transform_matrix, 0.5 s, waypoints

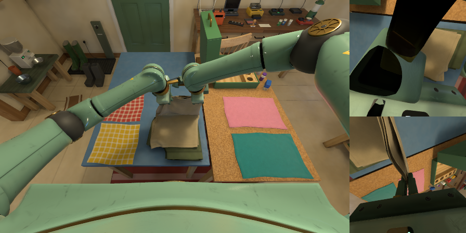R 522 -118 1043, 35 -25 -90, 93 1 36, 5. L 519 20 1042, 36 -26 -90, -93 -1 -37, 5. Base. Head 0 57. Camera 93 0 1541, 54 0 -84, 0 -100 0
right matrix: 0.079 0.932 0.353 0.522 0.968 0.013 -0.251 -0.118 -0.239 0.361 -0.901 1.043; gripper: 0.005
left matrix: -0.088 -0.930 0.356 0.519 -0.967 -0.006 -0.255 0.020 0.240 -0.367 -0.899 1.042; gripper: 0.005
base: 0.000 0.000 0.000
head: -0.002 0.999

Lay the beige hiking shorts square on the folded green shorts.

right matrix: 0.165 0.722 0.672 0.435 0.968 0.010 -0.249 -0.117 -0.187 0.692 -0.698 0.947; gripper: 0.000
left matrix: -0.171 -0.721 0.672 0.432 -0.967 -0.008 -0.254 0.021 0.188 -0.693 -0.696 0.947; gripper: 0.000
